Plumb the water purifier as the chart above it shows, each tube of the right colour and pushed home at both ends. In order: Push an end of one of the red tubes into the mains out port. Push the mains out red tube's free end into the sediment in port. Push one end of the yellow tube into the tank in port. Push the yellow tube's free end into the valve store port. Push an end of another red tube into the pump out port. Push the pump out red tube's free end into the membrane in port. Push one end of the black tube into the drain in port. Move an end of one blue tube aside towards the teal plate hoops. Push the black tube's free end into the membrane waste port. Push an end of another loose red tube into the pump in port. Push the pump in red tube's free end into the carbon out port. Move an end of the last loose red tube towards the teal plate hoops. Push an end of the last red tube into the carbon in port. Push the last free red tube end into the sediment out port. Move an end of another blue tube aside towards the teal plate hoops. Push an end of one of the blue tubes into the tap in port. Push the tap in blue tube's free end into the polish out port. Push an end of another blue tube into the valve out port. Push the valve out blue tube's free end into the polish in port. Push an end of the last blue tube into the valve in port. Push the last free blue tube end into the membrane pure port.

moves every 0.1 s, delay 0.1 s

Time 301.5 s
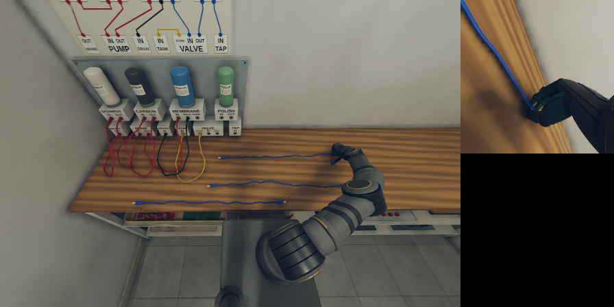C552 R655674389537591520496480598009t512529604i521550606m505550605e599606295 E500552

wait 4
R499499501
hold
hold
R500499500
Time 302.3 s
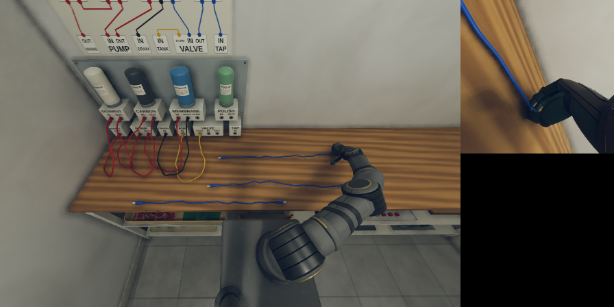C552 R655674389537591520496480598009t511528604i520550606m505550605e599606295 E500552

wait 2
Rt502508498i499495498m500498499
R499499499t499500500i500499500m500499500
Rt500499500i500501500m500501500
R499498499t500499500i500502500m500502500
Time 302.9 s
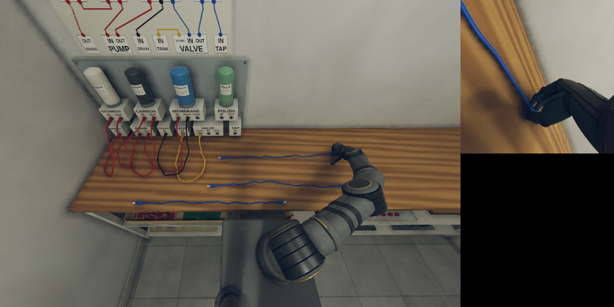C552 R655673389538591520496480598011t511527605i521551606m505550605e599605295 E500552

R498489499t501499500i500502500m500503500
R495480498500500501500t500498500i500503500m500503500
R487475497500499506500t501494500i500507500m500507500
R479476497500498512500
